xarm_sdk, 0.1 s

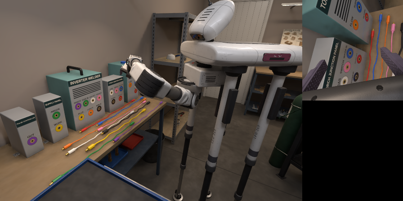R 541 -330 260, 10 -76 -64, -86 25 -44, 110. Base. Camera 614 780 558, -19 -90 -39, -98 19 3
arm.set_servo_cartesian([540.6, -329.6, 260.0, -145.5, -39.2, -129.5])
arm.set_gripper_position(850)
base.move(0.0, 0.0, 0.0)

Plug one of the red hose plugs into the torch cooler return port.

arm.set_servo_cartesian([535.2, -349.6, 228.5, -146.2, -39.1, -129.0])
arm.set_gripper_position(541)
base.move(-0.1, 0.0, 0.0)
